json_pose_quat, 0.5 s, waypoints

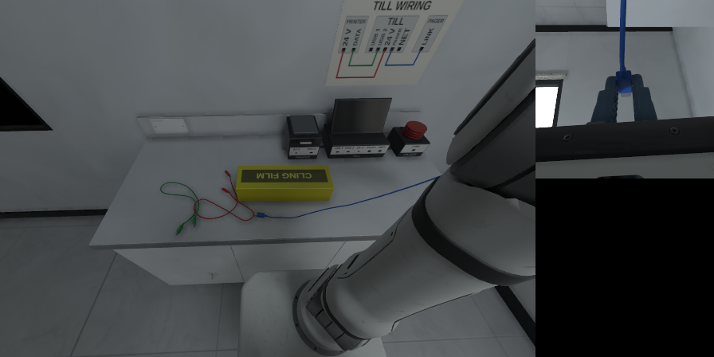R 325 -415 1134, 7 -57 -82, 99 13 0, 15. Base. Head -1 50. Camera 0 148 1467, 64 -2 -77, -3 -100 0
{"arm": {"position": [0.325, -0.415, 1.134], "rotation": [0.224, 0.630, 0.716, -0.199], "gripper": 0.015}, "base": [0.000, 0.000, 0.000], "head": [-0.025, 0.874]}

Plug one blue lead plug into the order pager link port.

{"arm": {"position": [0.324, -0.445, 1.170], "rotation": [0.232, 0.608, 0.734, -0.195], "gripper": 0.008}}
